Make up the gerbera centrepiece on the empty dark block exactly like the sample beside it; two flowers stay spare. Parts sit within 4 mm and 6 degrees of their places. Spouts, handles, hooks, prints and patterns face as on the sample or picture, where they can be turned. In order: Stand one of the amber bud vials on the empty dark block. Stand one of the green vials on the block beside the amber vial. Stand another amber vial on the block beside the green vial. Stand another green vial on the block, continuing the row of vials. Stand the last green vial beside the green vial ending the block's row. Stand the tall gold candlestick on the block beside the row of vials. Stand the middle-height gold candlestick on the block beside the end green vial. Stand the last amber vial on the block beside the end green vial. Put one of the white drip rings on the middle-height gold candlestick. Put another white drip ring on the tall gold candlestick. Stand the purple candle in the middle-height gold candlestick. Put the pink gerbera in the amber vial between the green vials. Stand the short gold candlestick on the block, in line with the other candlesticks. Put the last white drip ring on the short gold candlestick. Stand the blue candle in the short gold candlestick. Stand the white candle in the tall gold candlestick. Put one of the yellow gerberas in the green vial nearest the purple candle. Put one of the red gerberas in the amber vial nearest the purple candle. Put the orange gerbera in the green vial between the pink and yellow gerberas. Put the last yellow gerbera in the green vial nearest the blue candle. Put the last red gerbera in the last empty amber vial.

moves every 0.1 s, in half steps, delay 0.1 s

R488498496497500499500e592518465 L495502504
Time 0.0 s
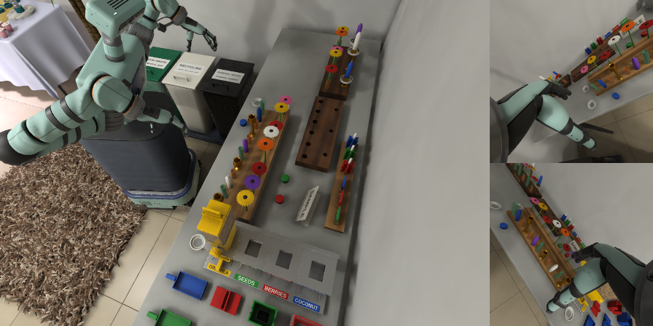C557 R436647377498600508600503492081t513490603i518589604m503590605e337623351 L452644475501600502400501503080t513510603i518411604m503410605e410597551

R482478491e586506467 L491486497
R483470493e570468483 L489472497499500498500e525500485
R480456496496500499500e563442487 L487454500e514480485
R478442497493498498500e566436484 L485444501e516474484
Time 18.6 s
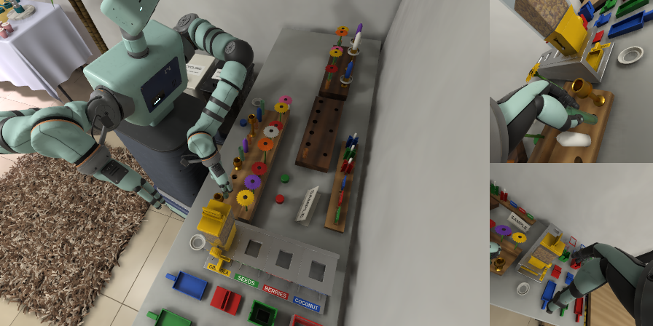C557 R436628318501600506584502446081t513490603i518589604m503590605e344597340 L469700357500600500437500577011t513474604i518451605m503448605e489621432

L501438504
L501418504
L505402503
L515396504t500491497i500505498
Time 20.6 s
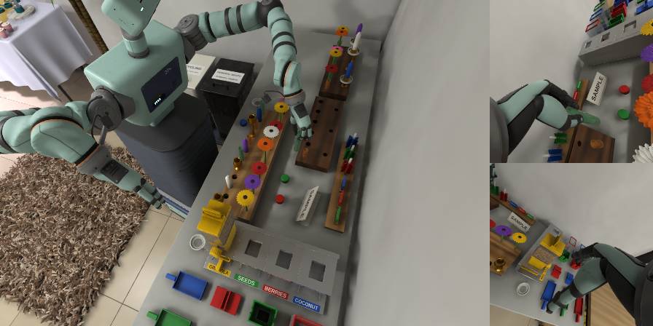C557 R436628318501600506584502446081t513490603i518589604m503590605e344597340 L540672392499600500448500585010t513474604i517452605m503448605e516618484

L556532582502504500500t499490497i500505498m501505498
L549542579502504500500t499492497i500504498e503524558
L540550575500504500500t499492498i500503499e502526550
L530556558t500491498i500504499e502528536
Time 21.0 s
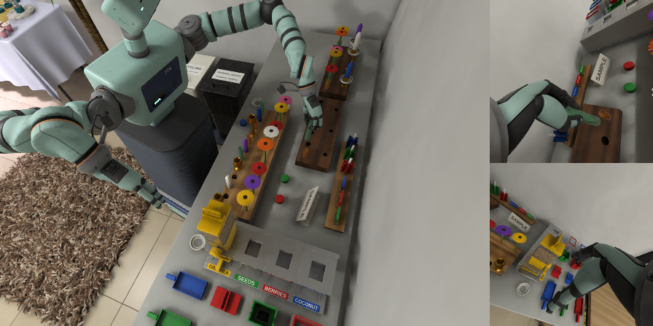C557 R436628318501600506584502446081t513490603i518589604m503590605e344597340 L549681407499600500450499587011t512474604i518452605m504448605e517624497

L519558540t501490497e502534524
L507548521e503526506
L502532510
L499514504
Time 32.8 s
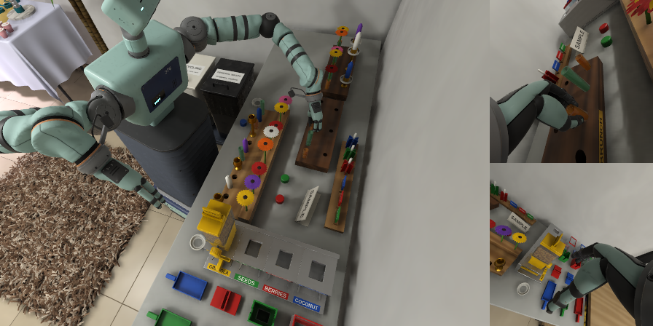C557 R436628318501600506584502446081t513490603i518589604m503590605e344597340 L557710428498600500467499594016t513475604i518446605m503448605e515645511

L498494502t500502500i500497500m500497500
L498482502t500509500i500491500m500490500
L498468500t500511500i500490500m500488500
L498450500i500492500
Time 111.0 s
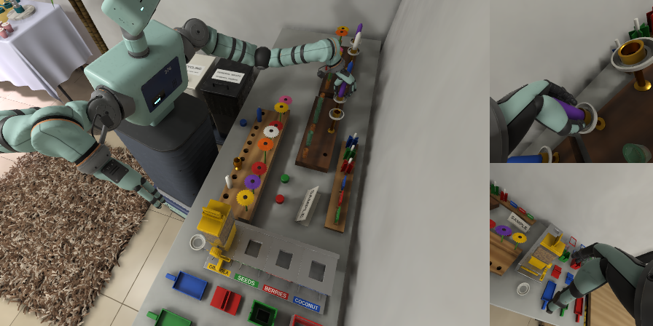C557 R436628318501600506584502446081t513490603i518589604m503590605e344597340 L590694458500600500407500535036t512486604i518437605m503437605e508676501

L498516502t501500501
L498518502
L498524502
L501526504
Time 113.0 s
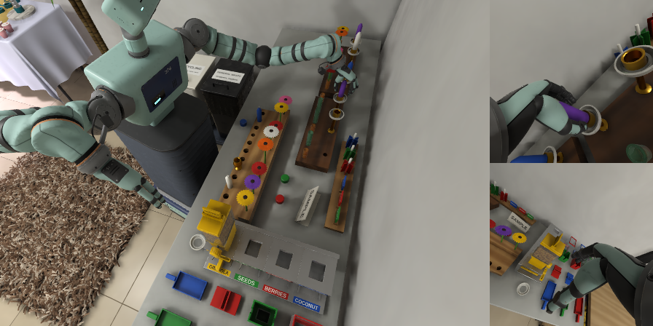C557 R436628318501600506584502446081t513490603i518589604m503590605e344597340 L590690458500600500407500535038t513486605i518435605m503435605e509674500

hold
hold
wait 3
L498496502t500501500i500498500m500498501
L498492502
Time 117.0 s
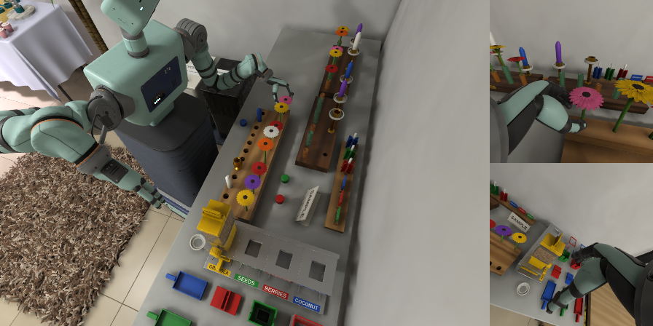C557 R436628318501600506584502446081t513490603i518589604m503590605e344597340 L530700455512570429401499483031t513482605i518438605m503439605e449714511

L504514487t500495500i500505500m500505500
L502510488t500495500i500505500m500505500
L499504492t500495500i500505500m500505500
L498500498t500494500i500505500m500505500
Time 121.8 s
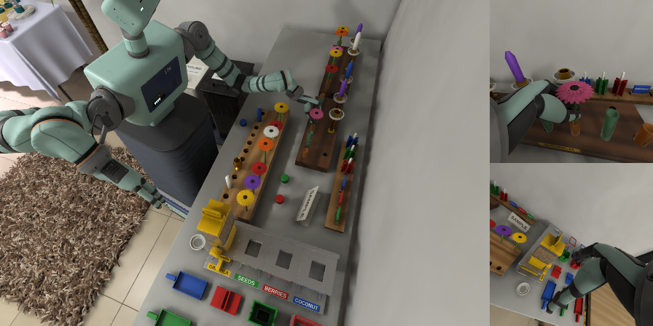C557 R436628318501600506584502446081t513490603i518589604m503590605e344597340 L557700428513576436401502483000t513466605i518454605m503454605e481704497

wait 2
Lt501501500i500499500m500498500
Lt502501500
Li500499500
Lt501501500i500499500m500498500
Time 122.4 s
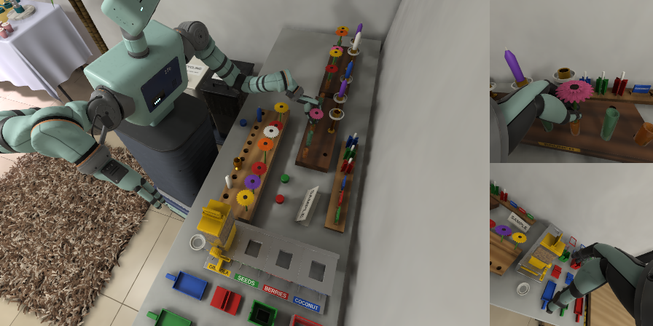C557 R436628318501600506584502446081t513490603i518589604m503590605e344597340 L557700428513576436401502483002t514467605i518453605m503452605e481705497

Lt500501500i500499500
Lt499502500i500499500
Lt499501500i500499500m500498500
Li500499500
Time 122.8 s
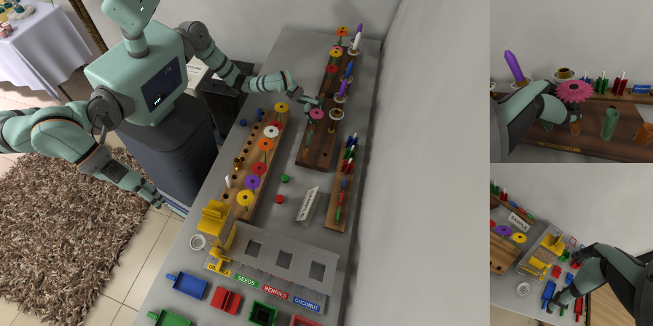C557 R436628318501600506584502446081t513490603i518589604m503590605e344597340 L557700428513576436401502483005t514469605i518452605m503450605e481705497

Lt499501500i499499500
Li499499500m501498500
Li499499500
Li500499500
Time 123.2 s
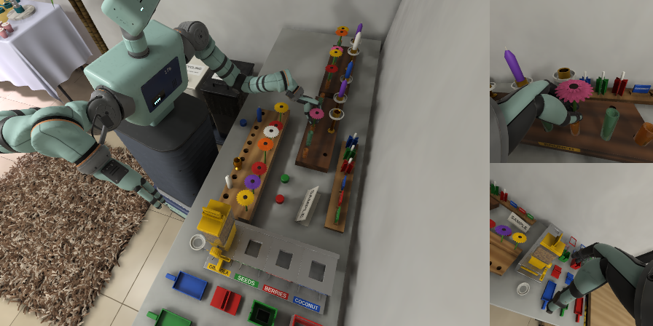C557 R436628318501600506584502446081t513490603i518589604m503590605e344597340 L557700428513576436401502483007t513469605i517451605m504448605e481705497

Lt500503499i500498500m499500500
L498498502496498501500t500509499i501493500m499495500
L498496502494498499500t500512499i500490500m500492500
L498496502494498499500t500509500
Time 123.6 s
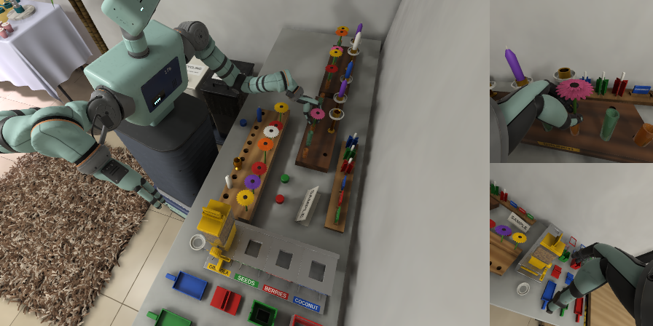C557 R436628318501600506584502446081t513490603i518589604m503590605e344597340 L557700428513574434402502482019t513476604i518445605m503444605e481705497

L498498502494498501500
L498498502492498501500
L499496504492498501500
L499494508494498499500
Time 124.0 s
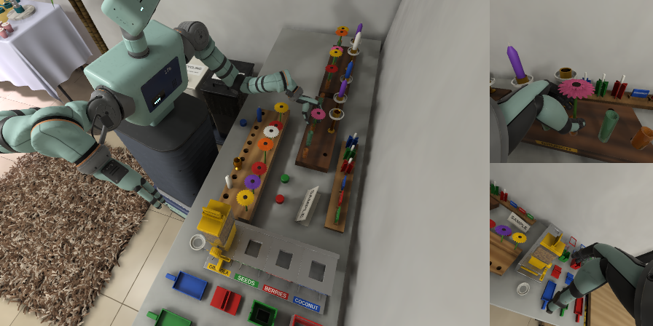C557 R436628318501600506584502446081t513490603i518589604m503590605e344597340 L557700428514571431402500481028t513481604i517440605m504440605e479706498

L498490511496500499500
L498486512498500500500
L499484516
L497484517
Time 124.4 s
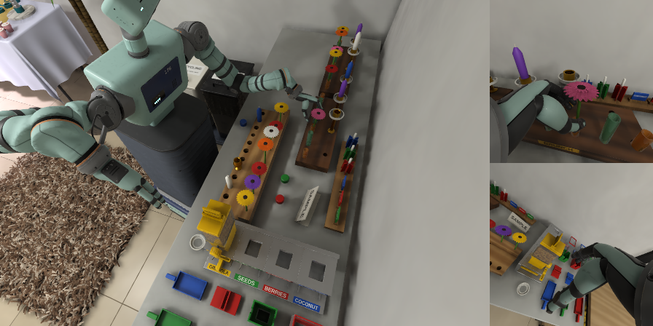C557 R436628318501600506584502446081t513490603i518589604m503590605e344597340 L557697431514569429402500480028t513481604i517440605m504440605e479706499

L497484517
L499484516
L498486514
L497490509
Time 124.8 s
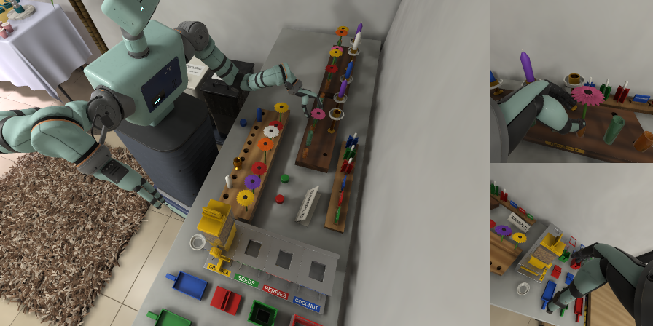C557 R436628318501600506584502446081t513490603i518589604m503590605e344597340 L557695433514569429402500480028t513481604i517440605m504440605e480705501

hold
hold
hold
L497482509t500506500i500494500m500494500
L496462513t500511500i500489500m500490500
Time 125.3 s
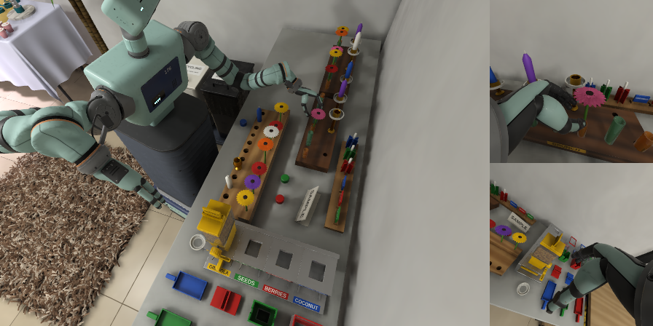C557 R436628318501600506584502446081t513490603i518589604m503590605e344597340 L556693434514569429402500480031t513482604i517439605m504439605e480705501

L495438509m500491500e530482499
L492420501502502500500
L476414490508504499500
L455418475512508498500
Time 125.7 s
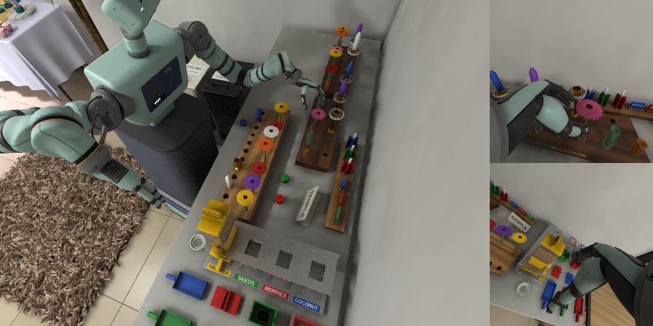C557 R436628318501600506584502446081t513490603i518589604m503590605e344597340 L555680435514570430402500481049t513491604i517429605m504430605e488700498

L437436462518512499500
L423454452524516498500
L417470449526518498500
L414480447526518500500
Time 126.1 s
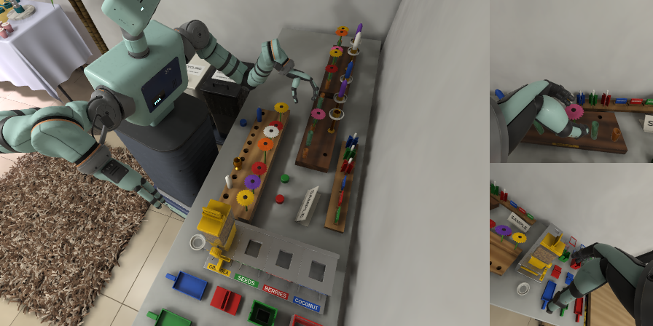C557 R436628318501600506584502446081t513490603i518589604m503590605e344597340 L538668424508581442400505493050t513492604i517429605m504430605e494695487

L412490445526518500500
L414494443526518498500e490488425
L427496451522516498500e548448498
L442500465520514499500e584416545
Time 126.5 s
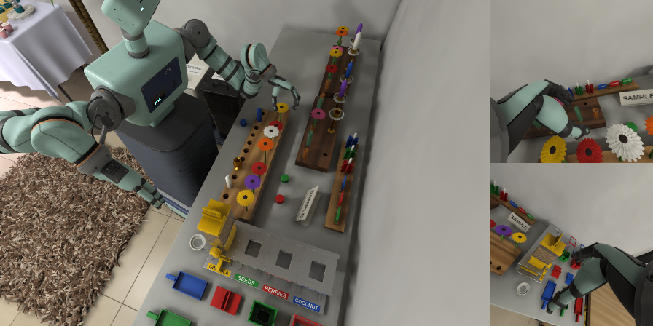C557 R436628318501600506584502446081t513490603i518589604m503590605e344597340 L520667412503590458400507507050t513492604i517429605m504430605e497689476

L450504476518510501500e577406536
L438504467518512501500e568390507
L422510454522516500500e559374478
L417516449526516500500e539374453
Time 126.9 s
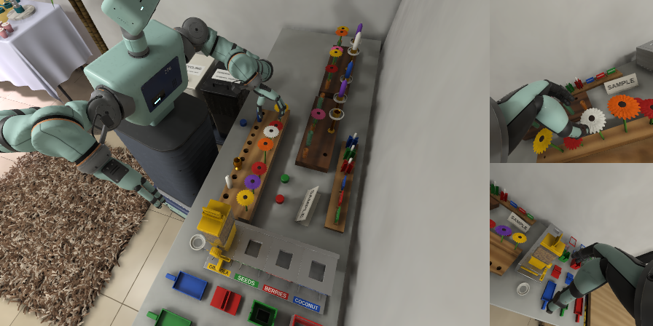C557 R436628318501600506584502446081t513490603i518589604m503590605e344597340 L508669406502595470401507515050t513492604i517429605m504430605e513665478

L417520449526516500500e514388433
L417528453525516502500e494414424
L422538454523516502500e481438420
L433554460520514501500e474462427
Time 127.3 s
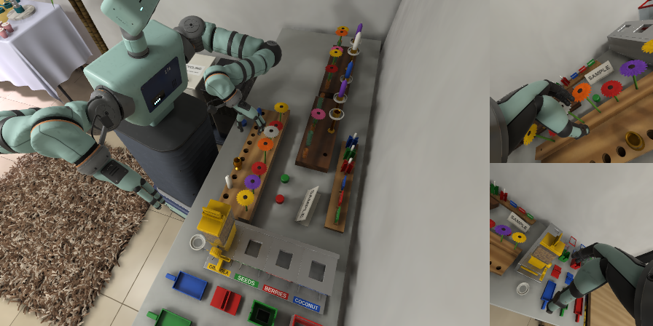C557 R436628318501600506584502446081t513490603i518589604m503590605e344597340 L488677393501600491404503529050t513492604i517429605m504430605e512644461

L448570468516512499500e474486441
L467576481508508501500e480506463
L485572492
L496554499500502502500
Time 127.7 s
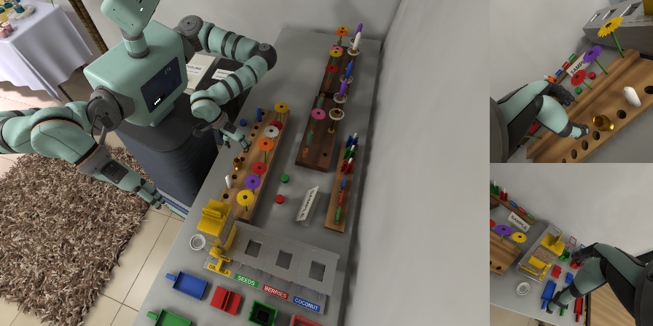C557 R436628318501600506584502446081t513490603i518589604m503590605e344597340 L481691388501600500406501535050t513492604i517429605m504430605e508644452

L498538502
L499522504
hold
hold
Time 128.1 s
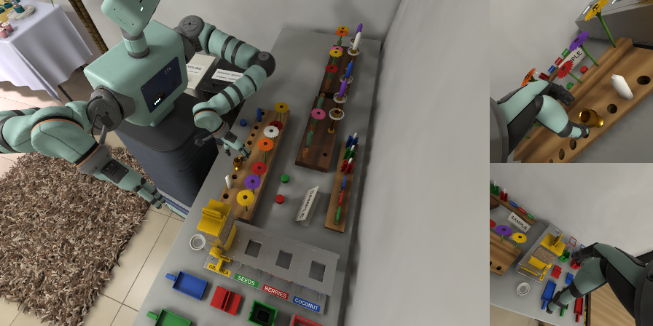C557 R436628318501600506584502446081t513490603i518589604m503590605e344597340 L481699388500600500406500535050t513492604i517429605m504430605e507649453

hold
hold
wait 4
L498508502t500495500i500504500m500504500
L496520503t500490500i500510500m500509500
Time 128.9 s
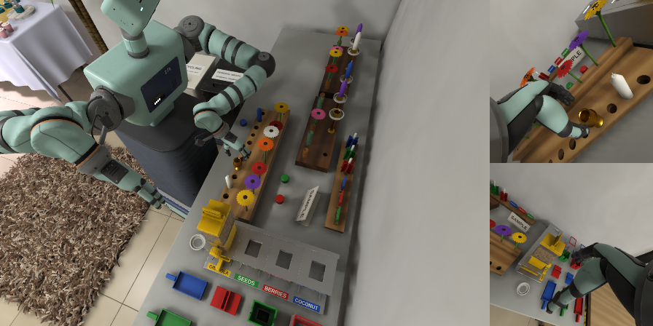C557 R436628318501600506584502446081t513490603i518589604m503590605e344597340 L481699388500600500406500535050t513492604i517429605m504430605e507650453

L496524503t500487500i500512500m500512500
L498524502t500489500i500512500m500512500
L498524502t500490500i500510500m500510500
L498520502t500499500i500502500m499500500
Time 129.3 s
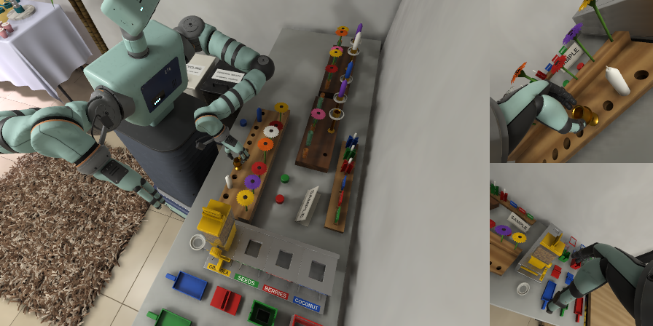C557 R436628318501600506584502446081t513490603i518589604m503590605e344597340 L480705388500600500406500535025t513480605i517442605m504443605e507654453

L499512504t501493498i500504498m500499499
Lt501487496i500507497m500501498
Lt501488497i500507498m500503499
Lt501491498m500505500
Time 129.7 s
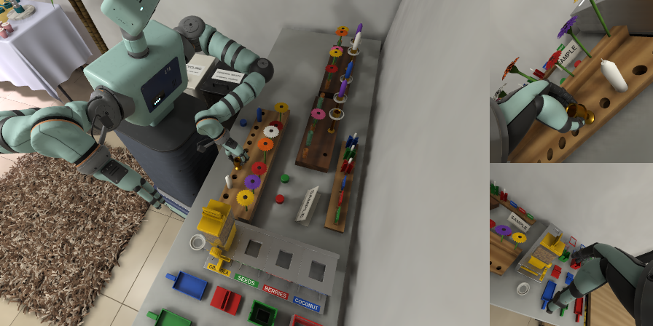C557 R436628318501600506584502446081t513490603i518589604m503590605e344597340 L480708389500600500406500535022t513478604i518443605m503443604e506655453

Lm500505499
L500494502i499508499
L500482502500498500500
L498468502
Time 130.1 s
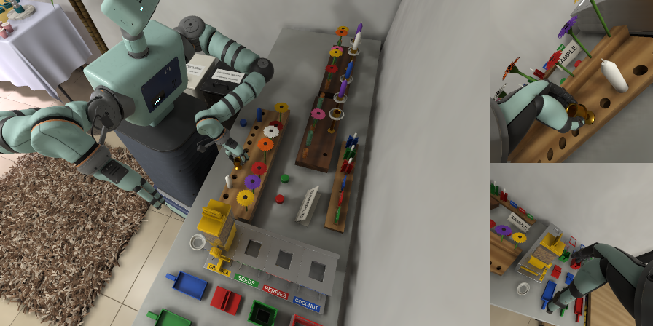C557 R436628318501600506584502446081t513490603i518589604m503590605e344597340 L480707388500600500406500535022t513478604i518443605m503444605e506654453

L498452502
L498438502e506462497
L498418502t500489497i500508498m501503499e508446497
L501402504t500488497i500509497m501504499e506426497
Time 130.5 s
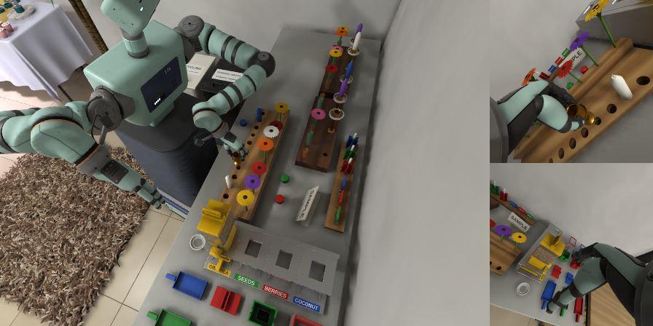C557 R436628318501600506584502446081t513490603i518589604m503590605e344597340 L480694388500600500406500535022t513478604i518443606m503444605e508644452

L498396502t501486496i500510497e504414499
L498394502t501485496m500505498e496398501
L498400502e493404505
L498408502
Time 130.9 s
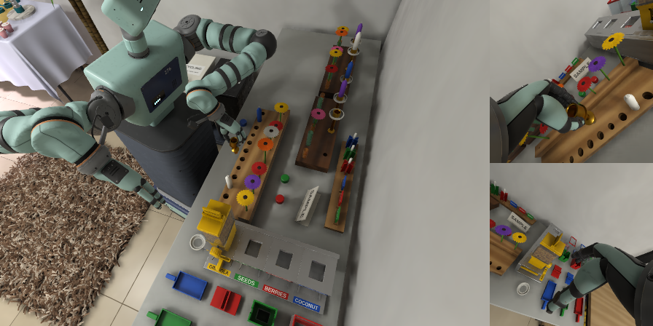C557 R436628318501600506584502446081t513490603i518589604m503590605e344597340 L480672388500600500406500535021t513478604i518444605m503444605e507623453

L499428504
L501448504
L500470502
hold
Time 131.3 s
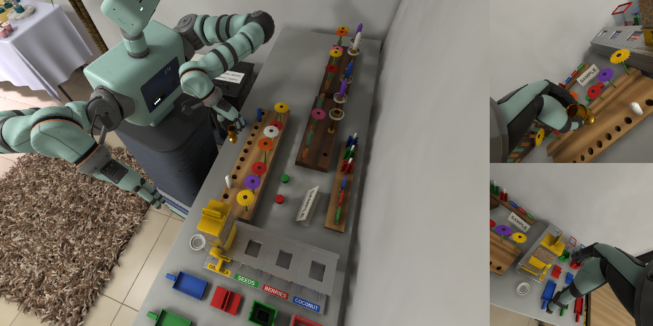C557 R436628318501600506584502446081t513490603i518589604m503590605e344597340 L480660389500600500406500535021t513478604i518444605m503444605e506614454

hold
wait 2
L499496504
B501497500
B504487499
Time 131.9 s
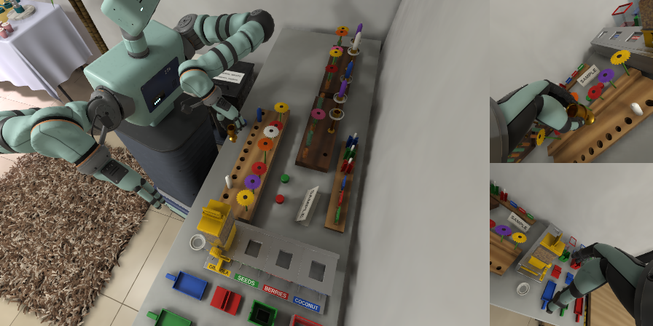C557 R436628318501600505584502446081t513490603i518589604m503590605e344597339 L480660388500600500406500535021t513478604i518444605m503444605e506614454

B508473498
B512460497
B515451497
B517446496
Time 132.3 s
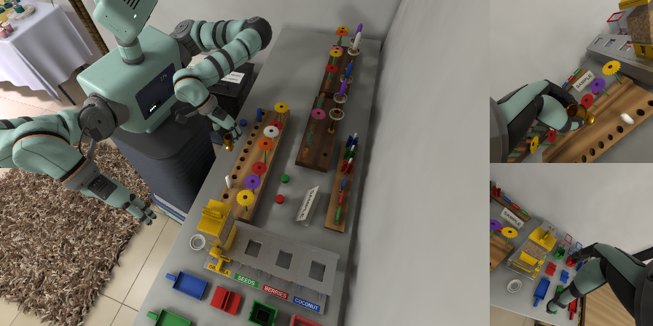C557 R431628301501600505583502445081t513490603i518589604m503590605e339597323 L475660372500600500406500535021t512478604i518444605m503444605e501614436

B517445496
B516448497
B514456497
B511466497
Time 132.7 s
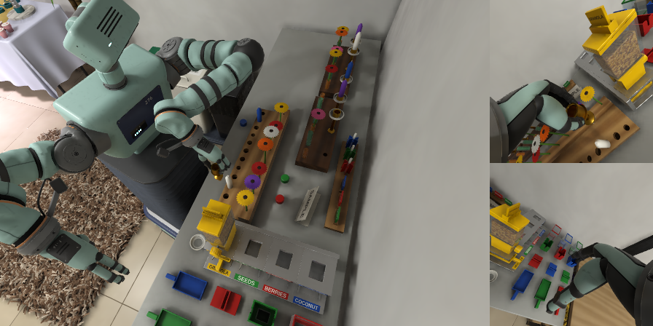C557 R423629277501600506583502444081t513490603i518589604m503590605e331597302 L468660347500600500407500536021t512478604i518444605m503444605e495614413

L502496510 B506479498
hold
hold
hold
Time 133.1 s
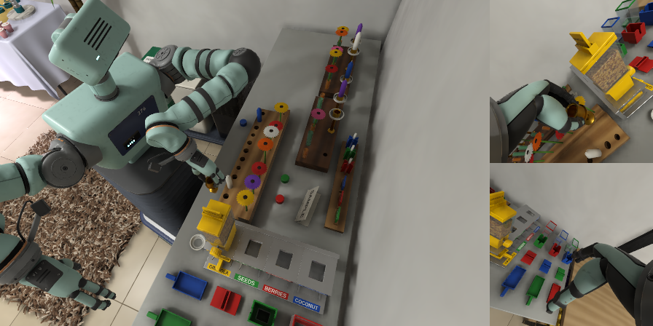C557 R421628273501600506583502444081t513490603i518589604m503590605e329596297 L467660342500600500407500537021t512478604i518444605m503444605e494614408

hold
hold
hold
Lt502485496i499510497
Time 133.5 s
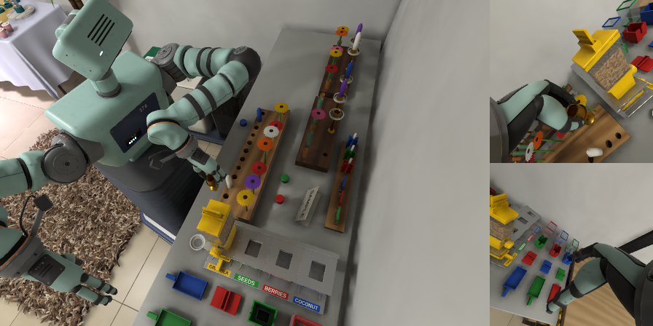C557 R421629272501600506583502444081t513490603i518589604m503590605e329597296 L467661342500600500407500537021t513478604i518444605m503444605e494614407

hold
hold
hold
L521500514500494500500
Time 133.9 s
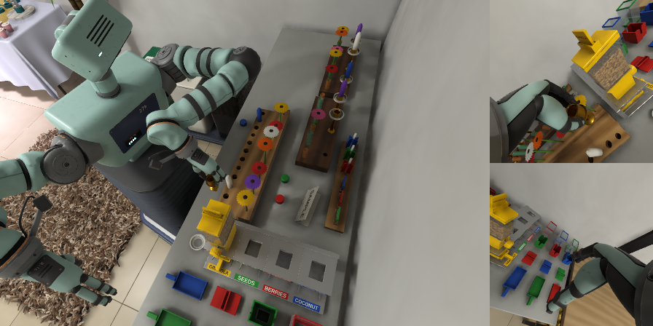C557 R421628273501600506583502444081t513490603i518589604m503590605e329597297 L467660343500600500407500536021t513478604i518444605m503444605e494614407

L545504526500488500500
L568506540500484500500
L585508552500478500500e534520563
L592510556500476500500e533526567
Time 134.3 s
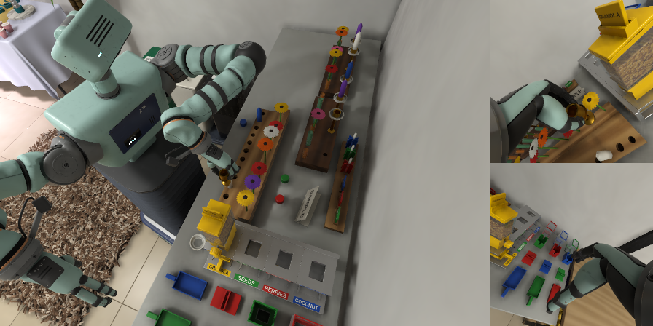C557 R421628273501600506583502444081t513490603i518589604m503590605e329597297 L483663351500600500403500523021t513478604i518444605m503444605e500616418

L592510556500476500500e527522568
L592508556500476498500e523524569
L591510554500476498500
L593510554500476500500
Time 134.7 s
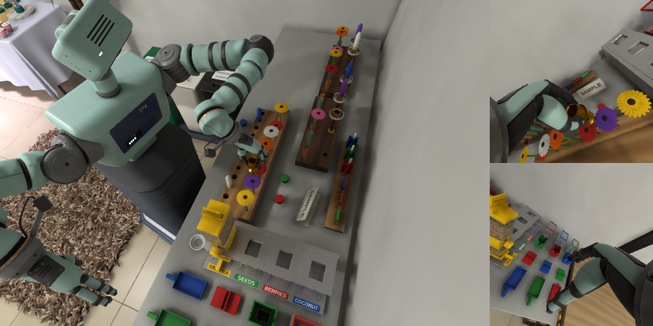C557 R421628273501600506583502444081t513490603i518589604m503590605e329597297 L504666363500600500400500505021t513478604i518444605m503444605e505621434

L594510556500476500500
L594510556502476498500
L591510554502476498500
L591512554500476500500e504528542
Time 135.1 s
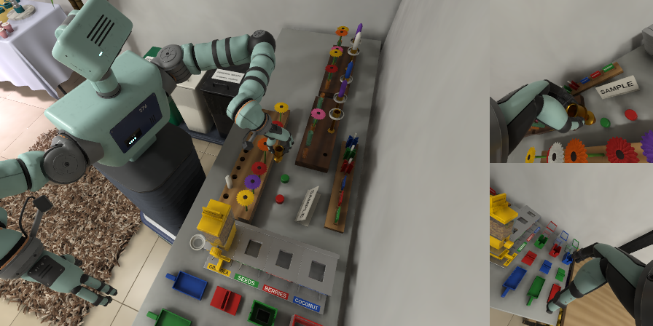C557 R421628273501600506583502444081t513490603i518589604m503590605e329597296 L522668374500600500401500489021t513478604i518444605m503444605e506625446

L591516554500476500500e503530536
L591520552500476498500e501528528
L591522552500476498500e501528518
L589526553500478498500
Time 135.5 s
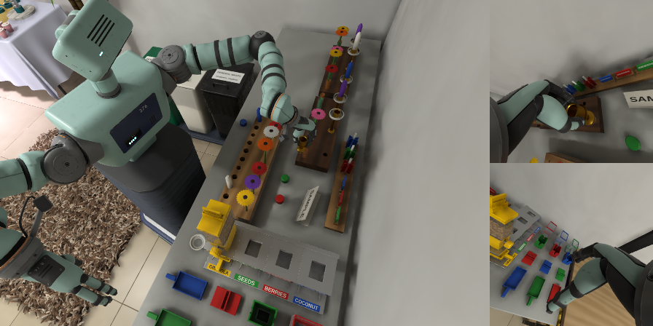C557 R421628273501600506583502444081t513490603i518589604m503590605e329597297 L546674387499600500405499469021t513478604i518444605m503444605e507631452

L587532551500478498500
L582542548500478498500
L575552543500480498500
L559558532500486498500
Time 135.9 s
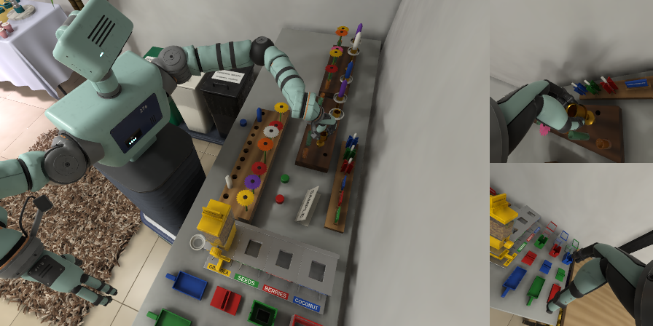C557 R421628273501600506583502444081t513490603i518589604m503590605e329597297 L562683396499600500411499455021t513478604i518444605m503444605e507637453

L538560521500490498500
L519550513
L505536503500498498500
L500516500
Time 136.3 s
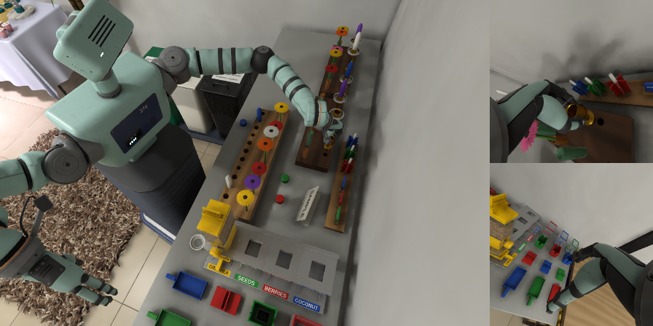C557 R422628273501600506583502444081t513490603i518589604m503590605e329597297 L568695399499600500413499451021t513478604i518444605m503444605e507643451

hold
hold
hold
hold
L496496499
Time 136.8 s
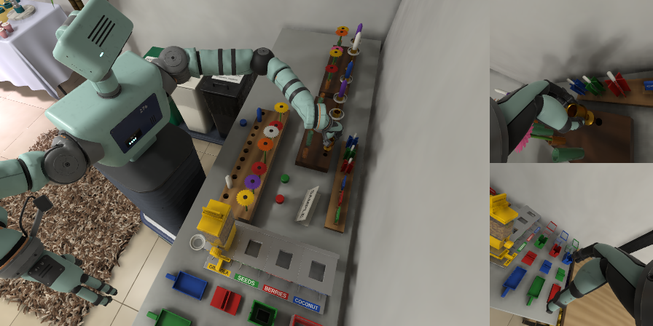C557 R421628273501600506583502444081t513490603i518589604m503590605e329597297 L568696399500600500413500451021t513478604i518444605m503444605e507644451

hold
hold
L498496500
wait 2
L496508501500500498500
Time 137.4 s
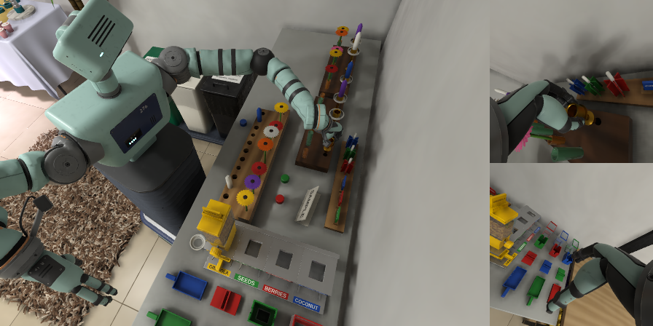C557 R421628273501600506583502444081t513490603i518589604m503590605e329597297 L567696399500600500413500451021t513478604i518444605m503444605e507644451

L496518501i499510497m501504499
L498522500
L498520502
L498520502
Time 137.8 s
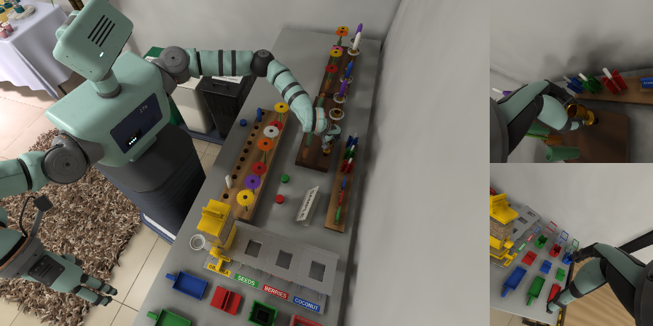C557 R421628273501600506583502444081t513490603i518589604m503590605e329597297 L567701398500600500413500451022t513478604i518444605m504444605e507646451

L498522502
L498520500
L498516500
hold
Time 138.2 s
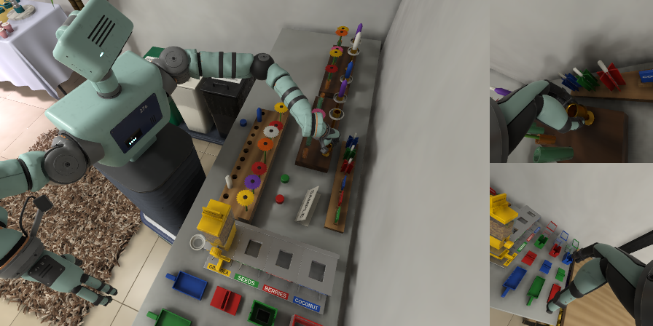C557 R421628273501600506583502444081t513490603i518589604m503590605e329597297 L567705398500600500413500451022t513478604i518444605m504444605e506649450

L498500502
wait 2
Lt501489497i499508498m500503499
Lt500496499i500503499m500501499
L498496500t500501500i500499500m500499500
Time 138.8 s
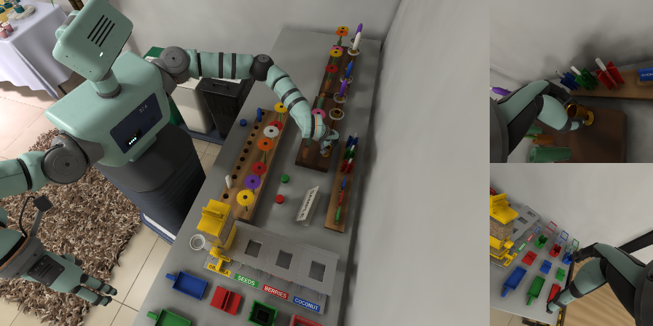C557 R421628273501600506583502444081t513490603i518589604m503590605e329597297 L567706398500600500413500451022t513479604i517444605m504444605e506649450

Lt500501500i500499500m500498500
Lt500502500i500498500m500498500
L498496502t500502500i500498500m500497500
L498484502t500505500i500494500m500494500
